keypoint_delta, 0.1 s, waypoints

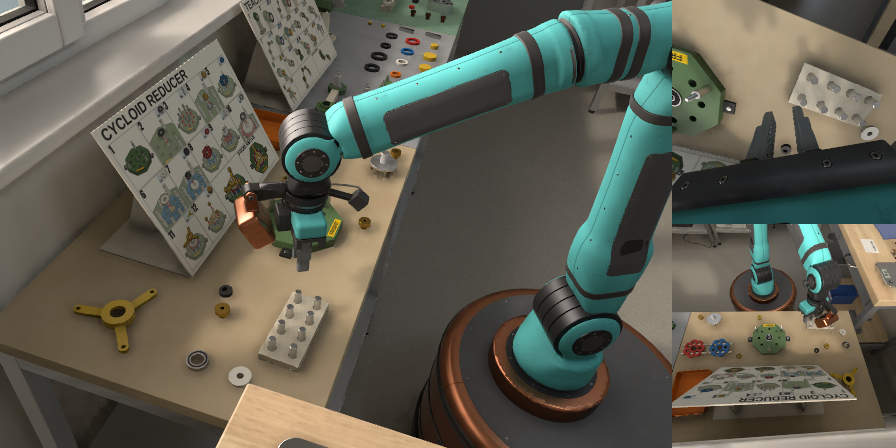R 3 642 664, 0 100 0, 25 0 -97, 23. Camera 1465, 6 64 76, 100 -10 0

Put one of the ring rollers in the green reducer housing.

R500529470498500497501500498
